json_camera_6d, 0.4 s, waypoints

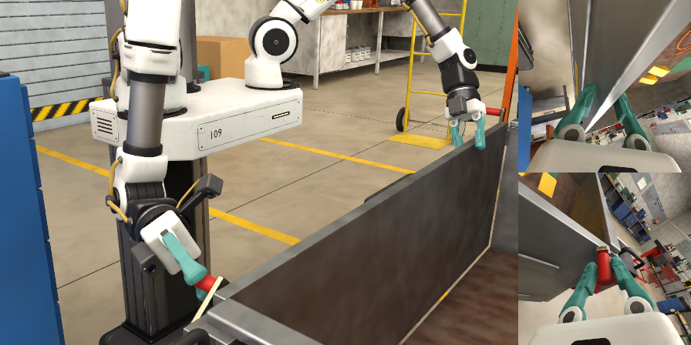R -68 121 586, 52 44 -73, -33 -69 -64, 17. L 446 -58 1101, 3 96 -28, 70 -22 -68, 24. Camera 627, 0 -94 -33
{"right": {"position": [-0.068, 0.121, 0.586], "rotation": [0.787, -0.577, 0.218, -0.328, -0.691, -0.644], "gripper": 0.017}, "left": {"position": [0.446, -0.058, 1.101], "rotation": [0.715, 0.171, 0.678, 0.698, -0.220, -0.681], "gripper": 0.024}}

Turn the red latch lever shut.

{"right": {"position": [-0.062, 0.135, 0.598], "rotation": [0.851, -0.365, 0.377, -0.150, -0.857, -0.493], "gripper": 0.000}, "left": {"position": [0.452, -0.057, 1.099], "rotation": [0.738, 0.165, 0.654, 0.672, -0.261, -0.693], "gripper": 0.000}}
